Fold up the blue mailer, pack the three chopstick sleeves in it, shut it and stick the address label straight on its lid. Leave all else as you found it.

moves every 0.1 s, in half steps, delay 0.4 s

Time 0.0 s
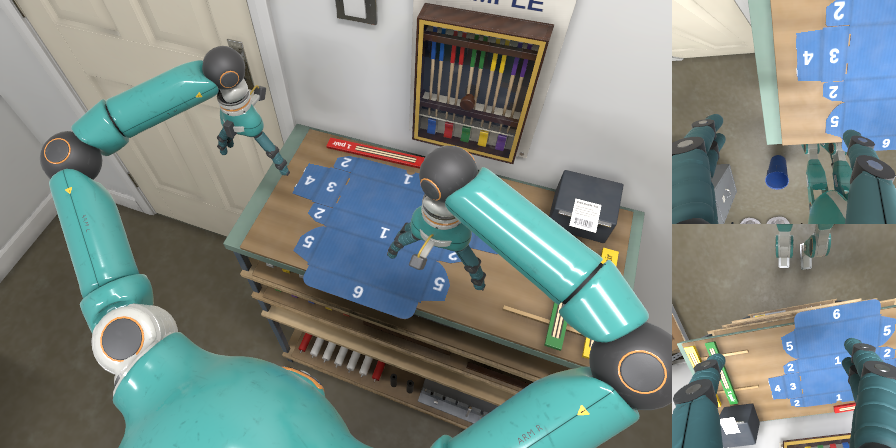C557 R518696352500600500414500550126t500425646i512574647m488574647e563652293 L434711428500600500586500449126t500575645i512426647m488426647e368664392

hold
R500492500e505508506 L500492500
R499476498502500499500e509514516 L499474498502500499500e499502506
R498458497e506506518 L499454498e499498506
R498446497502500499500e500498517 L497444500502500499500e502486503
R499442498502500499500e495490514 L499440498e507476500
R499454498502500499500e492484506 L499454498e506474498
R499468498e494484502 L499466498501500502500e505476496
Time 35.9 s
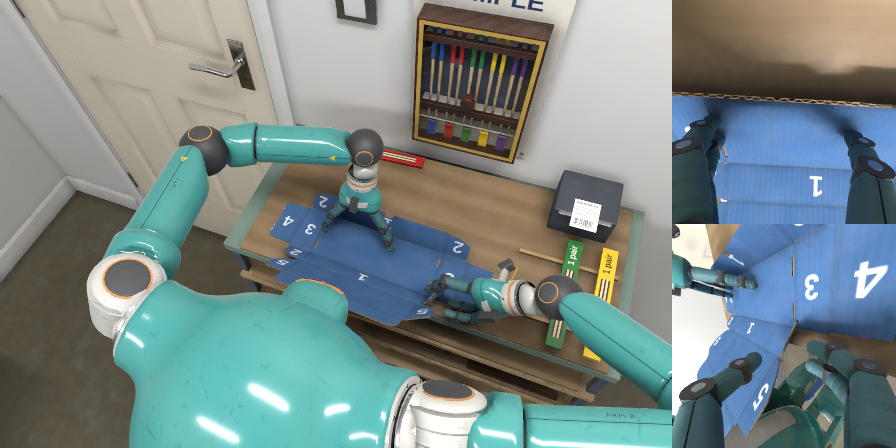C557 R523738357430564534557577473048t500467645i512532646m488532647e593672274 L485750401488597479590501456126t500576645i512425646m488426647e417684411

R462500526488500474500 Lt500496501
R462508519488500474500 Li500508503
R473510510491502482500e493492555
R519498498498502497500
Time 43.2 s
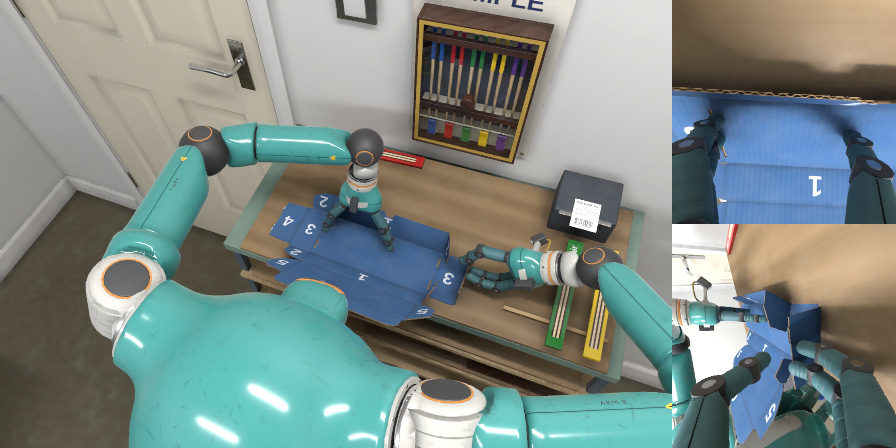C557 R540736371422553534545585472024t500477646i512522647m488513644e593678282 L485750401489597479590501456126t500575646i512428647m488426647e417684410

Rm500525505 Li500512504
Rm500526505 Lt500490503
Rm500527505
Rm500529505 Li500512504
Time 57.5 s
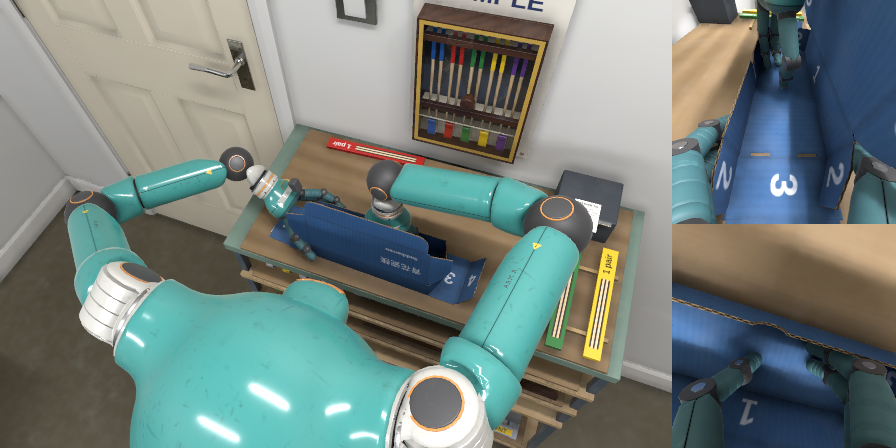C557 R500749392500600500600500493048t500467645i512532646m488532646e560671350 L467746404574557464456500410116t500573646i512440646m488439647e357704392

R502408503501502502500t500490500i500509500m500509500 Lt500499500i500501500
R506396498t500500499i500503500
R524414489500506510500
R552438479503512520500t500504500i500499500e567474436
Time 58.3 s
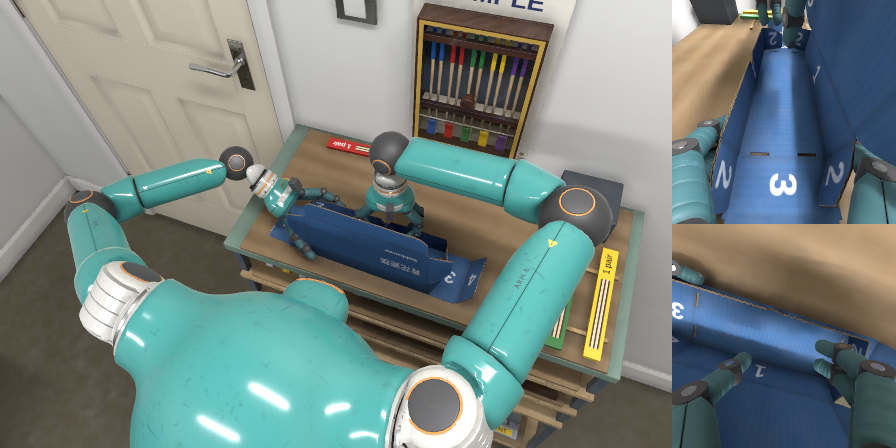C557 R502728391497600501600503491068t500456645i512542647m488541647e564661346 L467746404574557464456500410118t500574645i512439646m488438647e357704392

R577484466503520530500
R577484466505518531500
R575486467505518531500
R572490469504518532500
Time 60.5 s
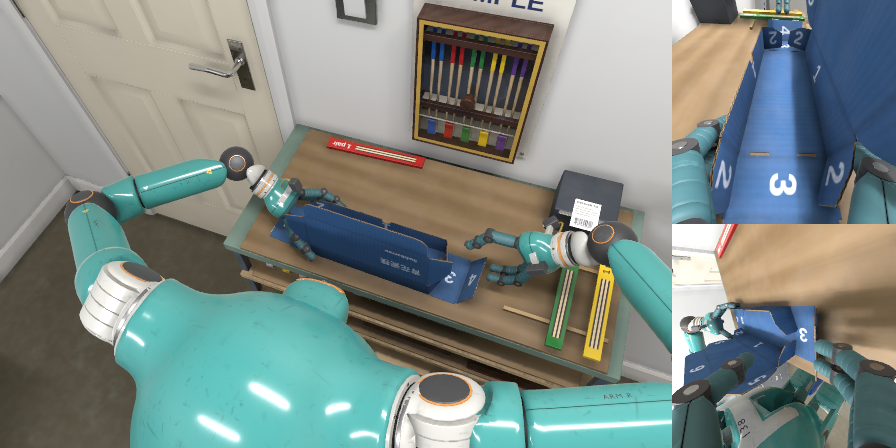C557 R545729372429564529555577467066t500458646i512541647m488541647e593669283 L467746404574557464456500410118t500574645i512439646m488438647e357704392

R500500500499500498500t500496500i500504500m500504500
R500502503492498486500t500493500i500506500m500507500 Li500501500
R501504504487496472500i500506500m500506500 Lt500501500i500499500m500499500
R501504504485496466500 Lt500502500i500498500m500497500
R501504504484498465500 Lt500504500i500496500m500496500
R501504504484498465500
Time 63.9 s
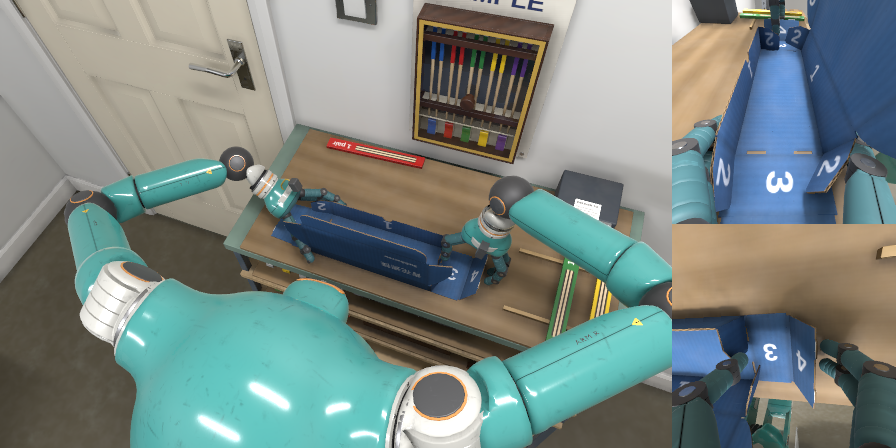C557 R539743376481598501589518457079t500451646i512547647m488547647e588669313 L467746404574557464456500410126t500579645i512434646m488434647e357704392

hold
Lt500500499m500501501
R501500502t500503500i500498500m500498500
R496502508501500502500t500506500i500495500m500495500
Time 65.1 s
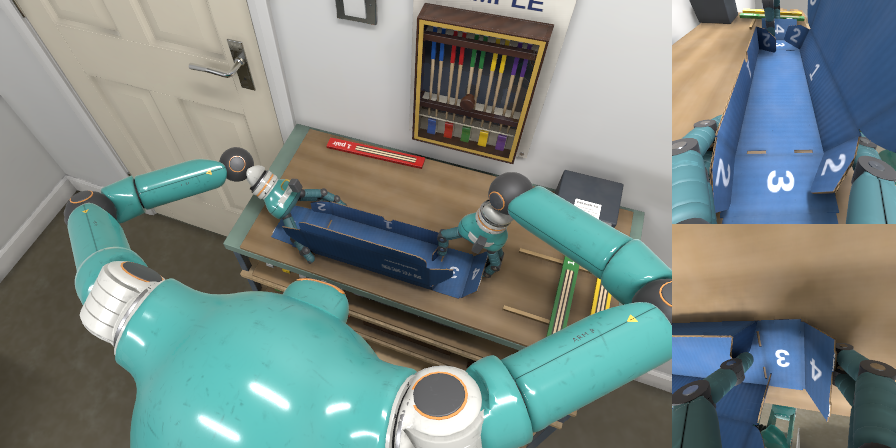C557 R537744381475597503588524460068t500457646i512542647m488542647e587671315 L467746404574557464456500410126t500579644i512434646m488434647e357704392

R494476492511502529500t500499500i500495500m500496500 Lt500496502
R497482492512502533500t500495501i500500501m500501501 Lm500499500
R500482493515502534500t500490501i500506501m500507501
R501486494513502530500i500507500 Lt500497501i500501501
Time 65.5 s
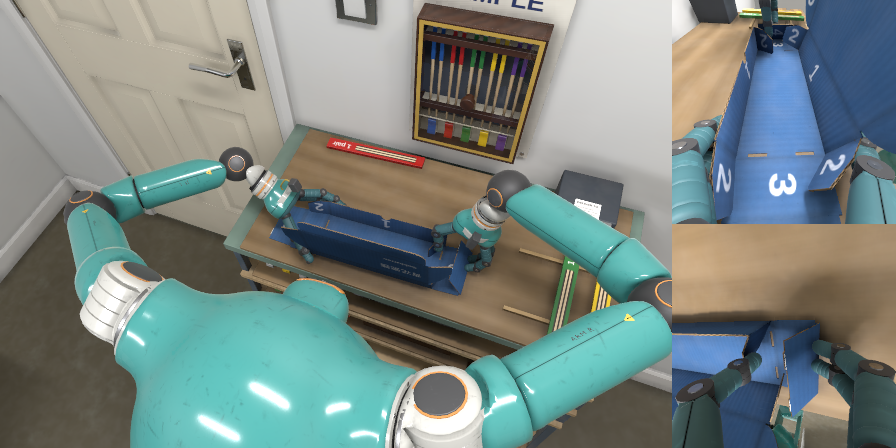C557 R533743383469595506587531461054t500467644i512538646m488538646e587672316 L467746404574557464456500410126t500580644i512434646m488434647e357704392

R500492497508502517500i500506500m500504500 Lt500497501m500501500
R500498500
Ri500500499 Lt500498501
Ri500498500 Li500502500
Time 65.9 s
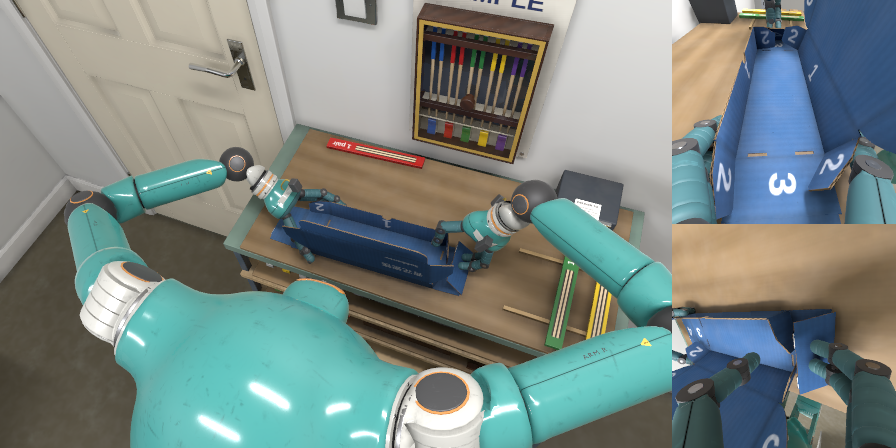C557 R531738382449585515577553463057t500463645i512538647m488537647e590674305 L467746404574557464456500410126t500578645i512434646m488433647e357704392

R500500500i500498500m500500499
R502498499503500508500
R502494496508502517500
R504492495509502526500
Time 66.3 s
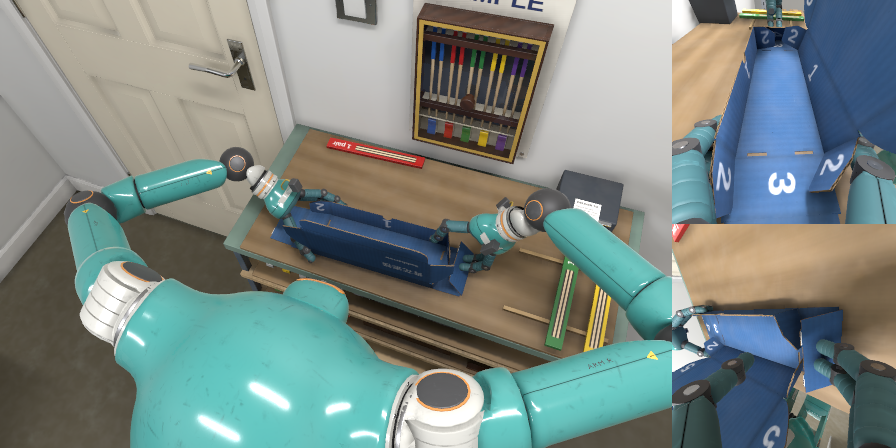C557 R531737382443580519572559465067t500458646i512543646m488541647e591675302 L467746404574557464456500410126t500577645i512434647m488434647e357704392

R502490496513502530500
R502488499515502534500i500498500m500500501
R500486503515502534500 Lt500499500
R491486512515502534500 Li500502500
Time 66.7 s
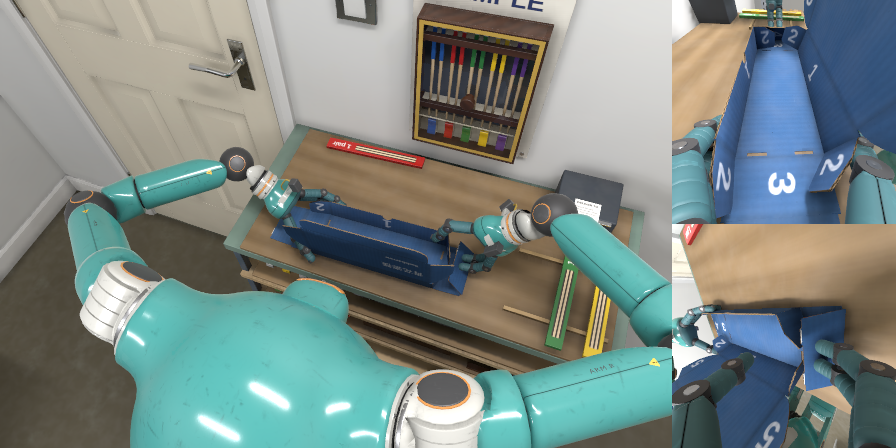C557 R532735381437574522567566466067t500458646i512542647m488541646e592677300 L467746404574557464456500410126t500577645i512434646m488434647e357704392

R483486520515502534500
R485490516511502524500
R492496509
R497498502 Li500503501
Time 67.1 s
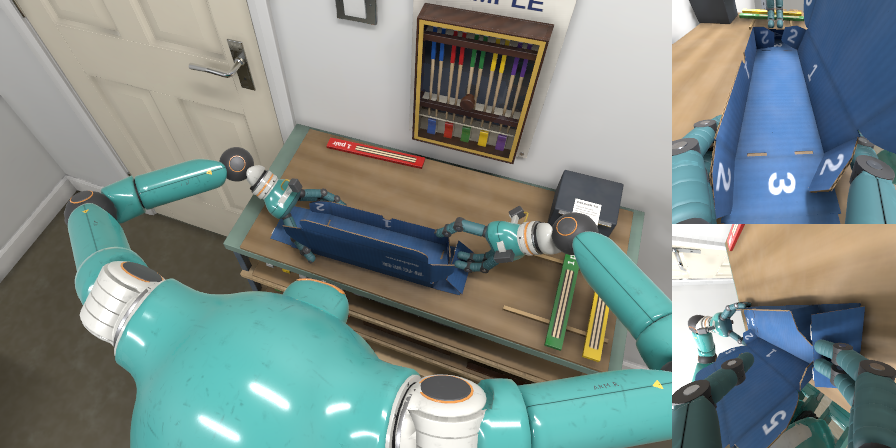C557 R531732382421554530548584473066t500458646i512541647m488541647e592683293 L467746404574557464456500410125t500577645i512434646m488434647e357704392

hold
Lm500499500
Lt500500501
Rt500502500i500498500m500498500 Li500502501
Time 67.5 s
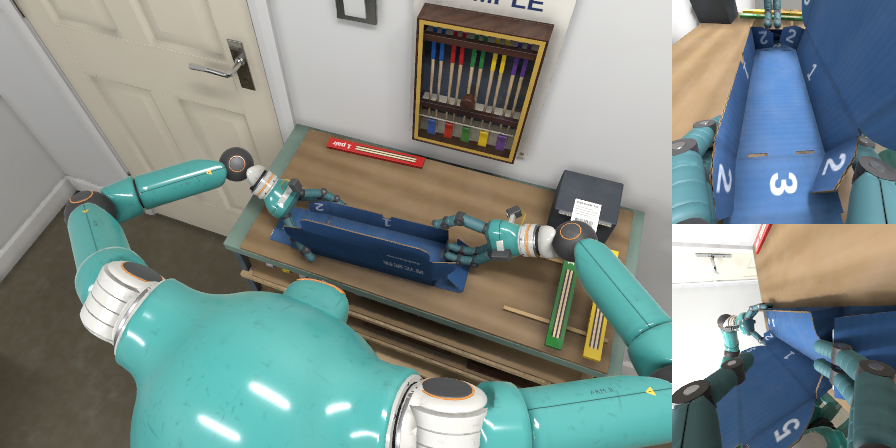C557 R529730385415541534535591478066t500458646i512540647m488541647e591690293 L467746404574557464457500410125t500577645i512434646m488434647e357704392

R502486499498500497500t500510500i500490500m500490500
R506464498494498489500t500512500i500488500m500488500 Lm500501500
R521472492489496471500t500512500i500488500m500488500
R538502481480494453500t500502500i500498500m500498500
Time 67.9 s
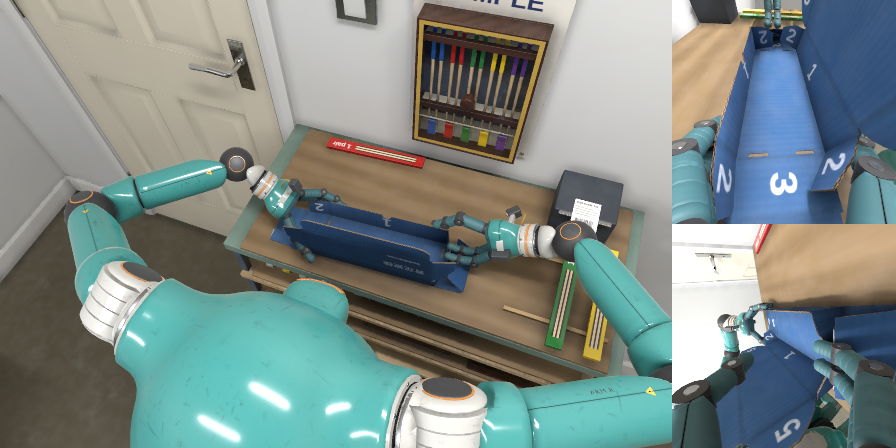C557 R529730385415541534535591478066t500458646i512540647m488541647e591690293 L467746404574557464457500410126t500578645i512434646m488433647e357704392

R551520477477492442500t500510497i500492498m500492498
R553526478476492441500t500505500i500496500m500494500
R552526476475492439500t500510498i500493499m500492499e494452532 Lt500499500
R551526477476492441500t500499501i500501501m500500501
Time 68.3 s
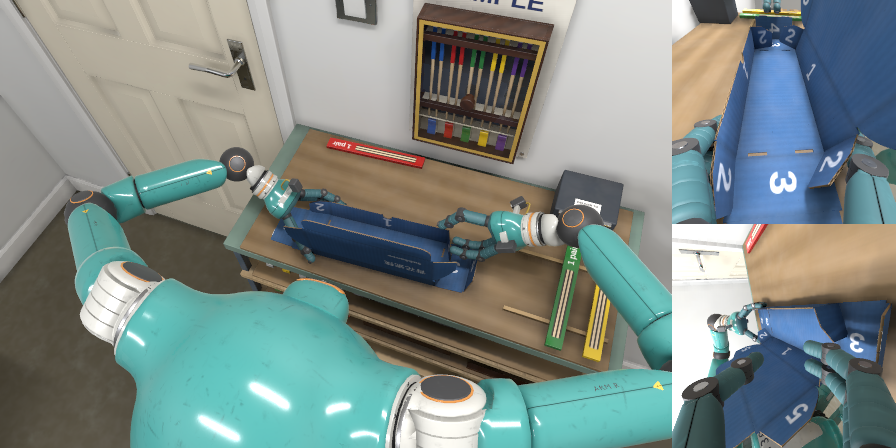C557 R532726383422555529549583474042t500470646i512528647m488530647e592683293 L467746404574557464456500410126t500578645i512434646m488434647e357704392

R536516485483494458500t500499501i500500501m500500501
Rm500501500
hold
R500500500499500498500
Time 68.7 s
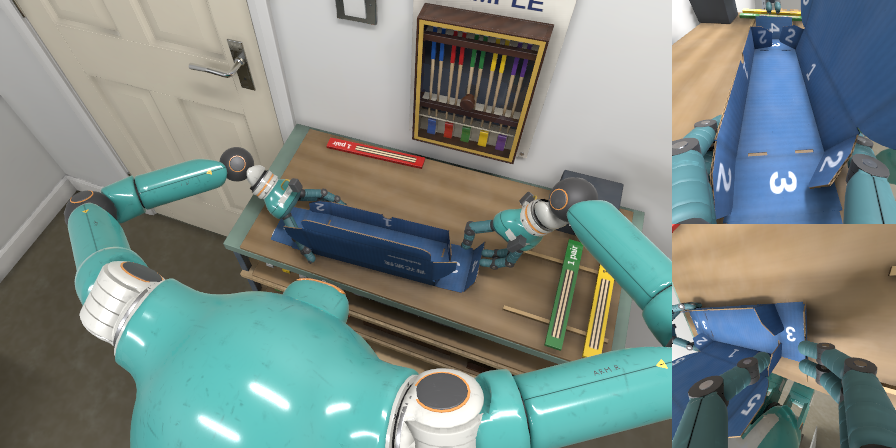C557 R543732378449585514578553466030t500476645i512523646m488524646e592671298 L467746404574557464456500410126t500578645i512434646m488434647e357704392

hold
R500502500500500500500
hold
R500500500 Lt500499500i500502500
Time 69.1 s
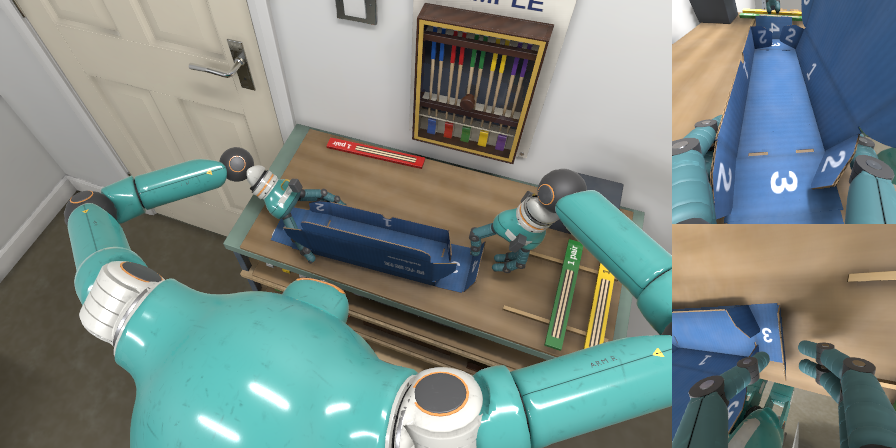C557 R548734376465594506587534465031t500475646i512524647m488524647e591669302 L467746404574557464456500410126t500577645i512434647m488434647e357704392

hold
hold
hold
hold
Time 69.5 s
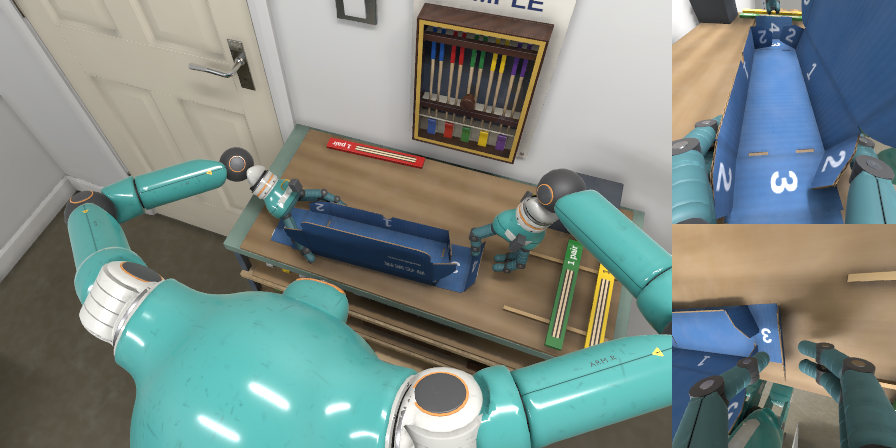C557 R548734376466594506587534465031t500475646i512524647m488524646e591669302 L467746404574557464456500410126t500577645i512435647m488434647e357704392

R496516518502498503500t500505500i500494500m500495500 Li500501500
R493532535502496506500
R492538533t500505500i500494500
R489534523499500498500t500505500i500494499m500495500
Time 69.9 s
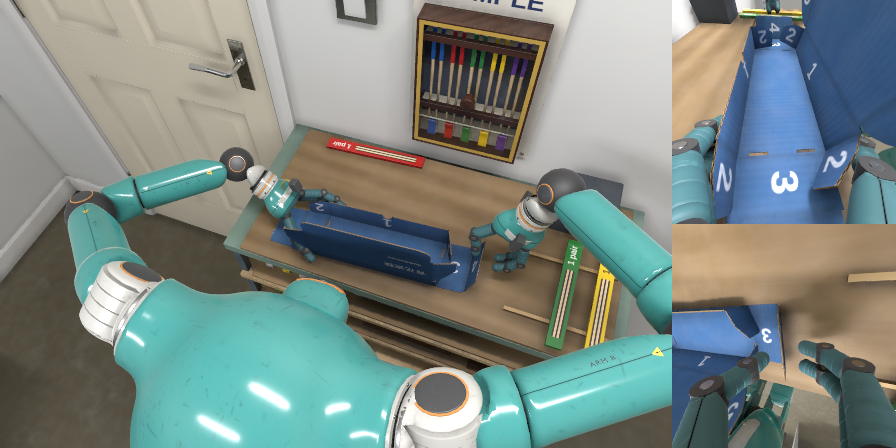C557 R548734376466594506587534465031t500475646i512524647m488524646e591669302 L467746404574557464456500410125t500577645i512435646m488434647e357704392

R488534514499500496500t500505500i500494499m500495500
R488532511t500505500i500494500m500495500
R495520506500500497500t500505500i500495500m500495500 Li500501500
R497508502t500505500i500495500m500495500
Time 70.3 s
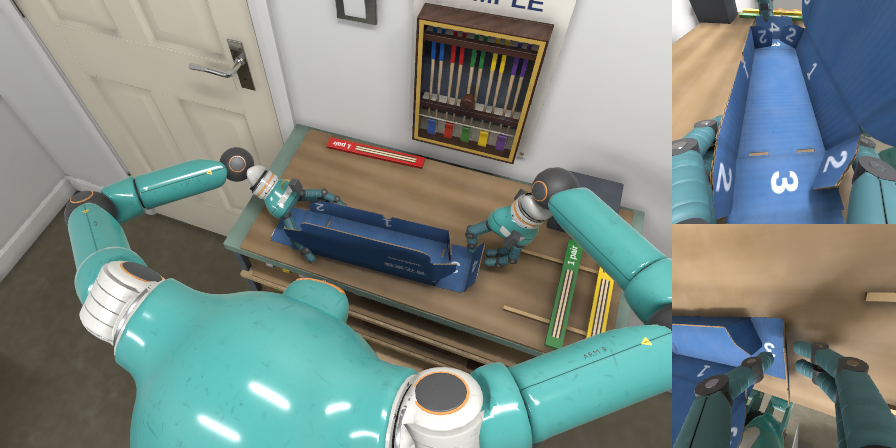C557 R546740382463593506587537466021t500480646i512518647m488519646e590673307 L467746404574557464456500410125t500577645i512435646m488434647e357704392

Rt500505500i500495500m500495500
R500500500t500505500i500500499m500495500 Li500500501
Rt500505500i500501500m500495500 Lt500500501
Rt500505500m500495500
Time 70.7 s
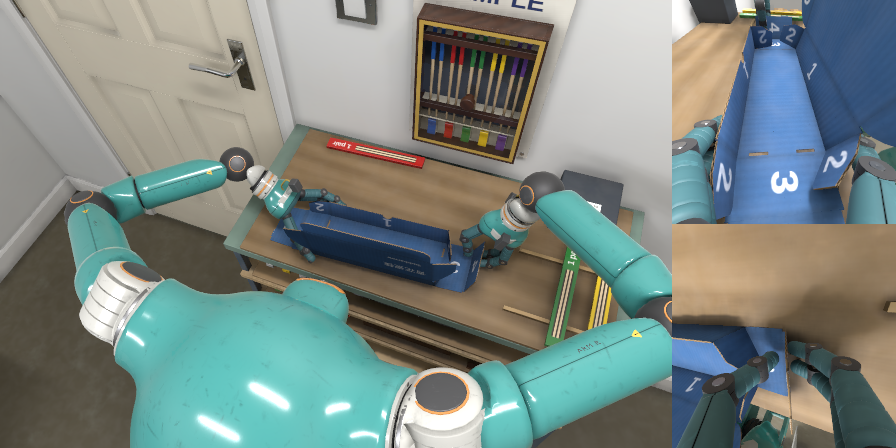C557 R544746384465594505588534466009t500487646i512512647m488514647e588676311 L467746404574557464456500410125t500577645i512435646m488434647e357704392

Rt500502499i500498500m500498499
Rt500506497i500494498m500494497
Rt500510494i500490496m500490495
Rt500512494m500490495 Lt500499500i500502500
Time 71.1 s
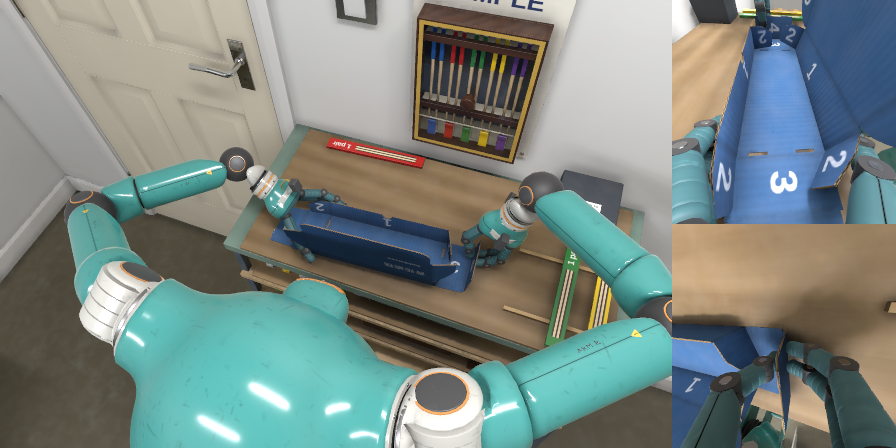C557 R544746384465594505588534466001t500492646i512510647m488509647e588676311 L467746404574557464456500410126t500578645i512434647m488434647e357704392

Rt500512494i500491496m500489495
Lt500499500
hold
hold
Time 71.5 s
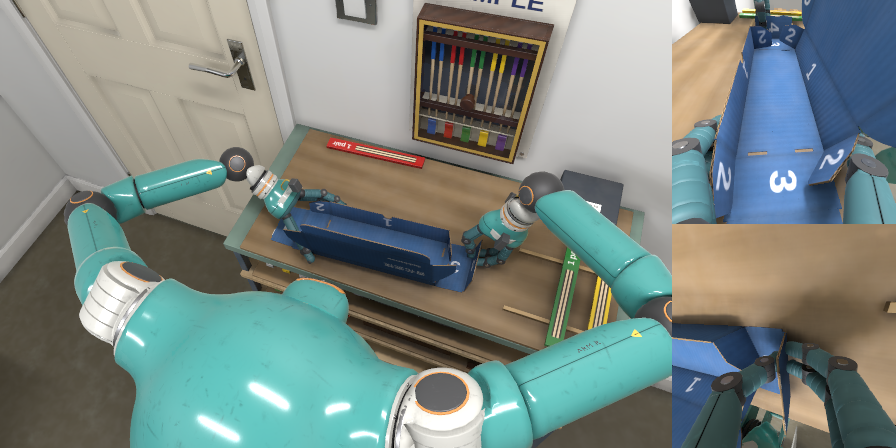C557 R544746384466594505588534466000t500494645i512508646m488508646e588676311 L467746404574557464456500410126t500578645i512433647m488434647e357704392

R495498496494502485500
R488498491489502471500
R484496489487502465500
R484498489487504465500
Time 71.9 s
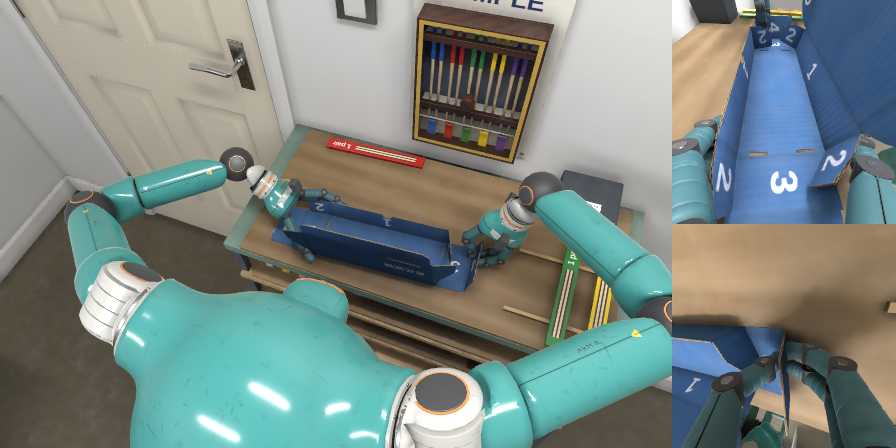C557 R544746384466594505588534466000t500494645i512508646m488508646e588676311 L467746404574557464456500410126t500578645i512434646m488434647e357704392

R484498489487504465500e477480549
R484498489487504465500e472482556 Lt500498501i500501500
R484496489485502466500e467488557 Li500499500
R484496492485502466500e461492559
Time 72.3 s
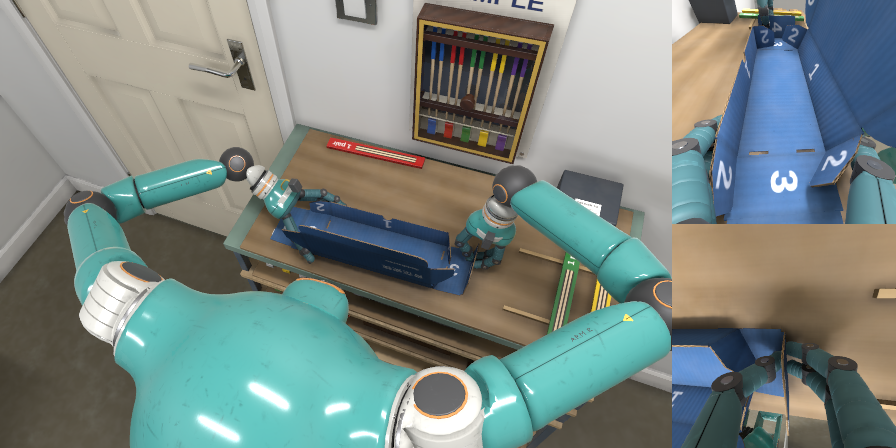C557 R543745382485599498592513463000t500494645i512508646m488508646e586674317 L467746404574557464456500410126t500578645i512434646m488434647e357704392

R483492498485500466500 Lt500497501
R482488503483498468500
R482482506486498471500 Li500501500
R480478507489498476500
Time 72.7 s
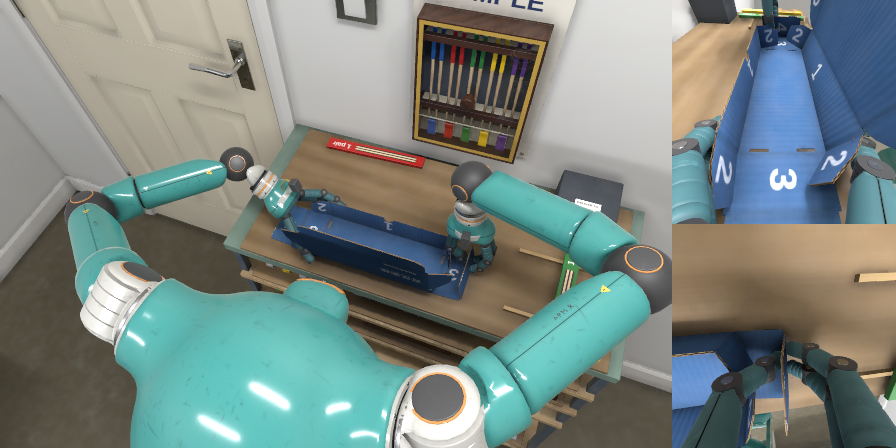C557 R540745379511599488591485461000t500494645i512508646m488508646e581670328 L467746404574557464456500410126t500578644i512434646m488434647e357704392

R479476508492500483500
R479478508493500490500e467476529 Lm500500501
R479480508e471466521 Lt500497502
R476480511500500500500e481474514
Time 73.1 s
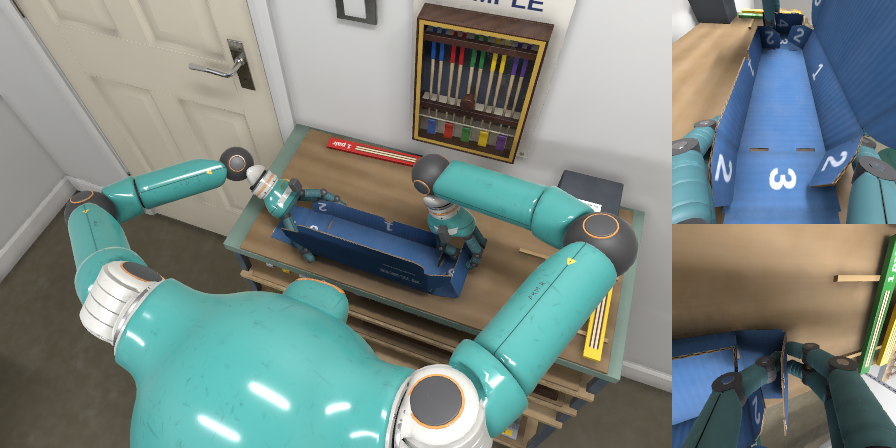C557 R538742380534592478585461464000t500494645i512509646m488508646e571668340 L467746404574557464456500410126t500577645i512434646m488434647e357704392

R476482511504500505500e489486508 Lm500501500
R476488511503500508500
R474488512504500509500
R477492512504500509500
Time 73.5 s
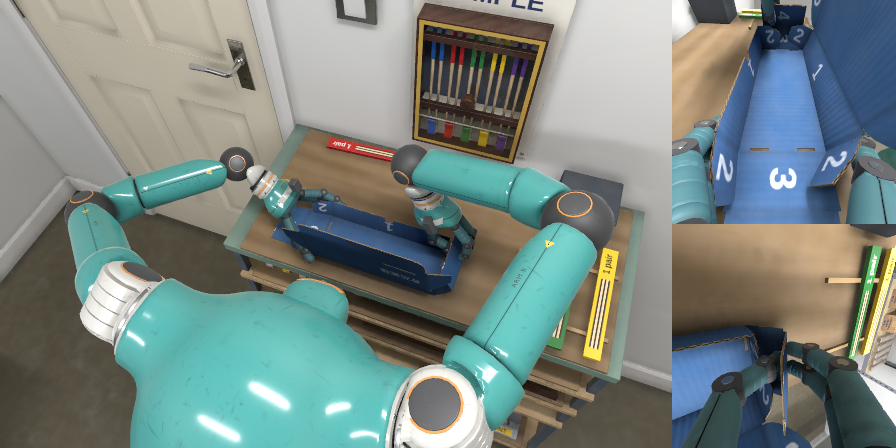C557 R533737382540588475582454466000t500494645i512509646m488508646e564664347 L467746404574557464456500410126t500577645i512434646m488433648e357704392

R486496508 Lt500498500
Lt500499500
hold
hold
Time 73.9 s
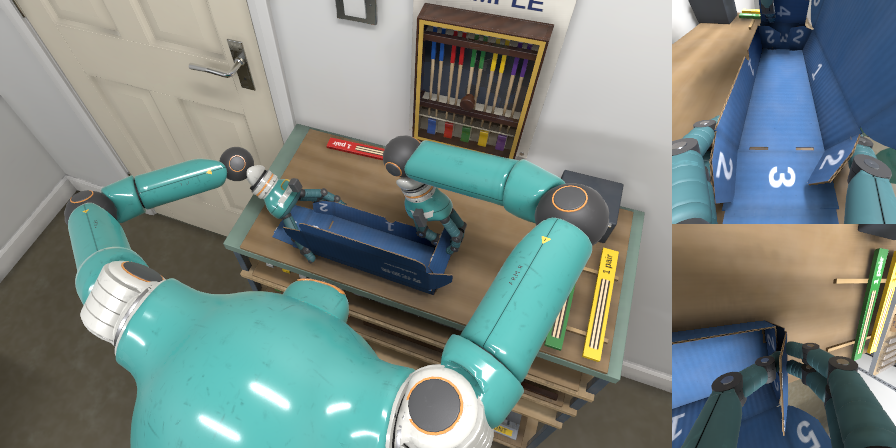C557 R528734384535591478584459465000t500494645i512509646m488508646e561662348 L467746404574557464456500410125t500577646i512434646m488434647e357704392

R502500499 Lt500497501i500502501m500498499
R505500496 Lt500491503i500507502m500503501
R508500497 Lt500485505i500512503m500509502
R508500497 Lt500481506i500516503m500514503
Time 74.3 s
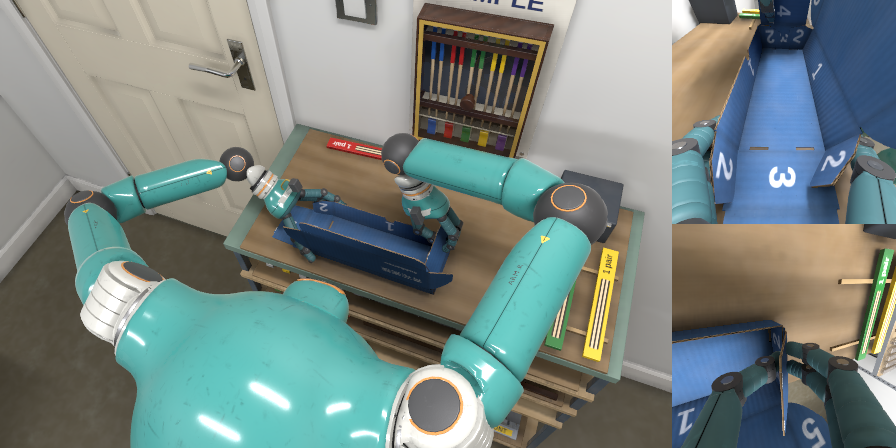C557 R527734385534592478585461465000t500494645i512509646m488508646e561662349 L467746404574557464456500410125t500576645i512434646m488434647e357704392

Lt500486504i500514502m500511502
R502500499 Lt500491502i500511501m500508501
Lt500495500i500509500m500506500
Lt500497500i500507500m500504500
